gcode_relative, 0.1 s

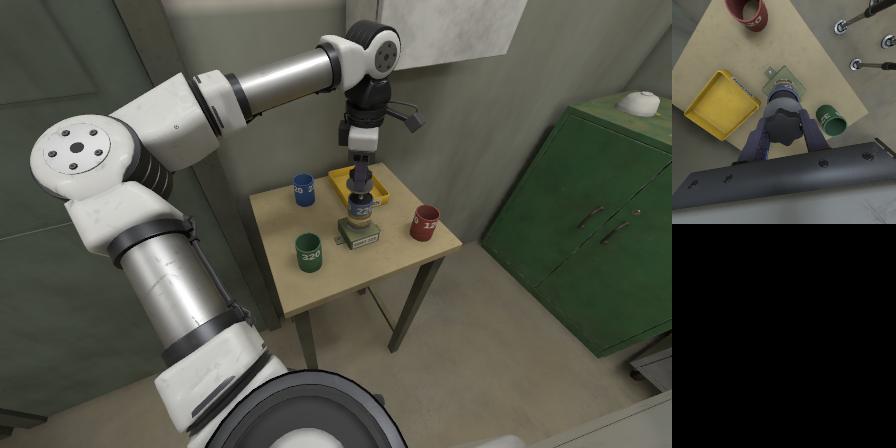R 660 -183 179, 1 0 -100, -92 38 -1, 42. Camera 247 -21 498, 67 -18 -72, -26 -97 0

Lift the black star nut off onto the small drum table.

G91 G1 X3.7 Y10.3 Z-0.9 A0.0 B0.0 C-10.3 S32.0
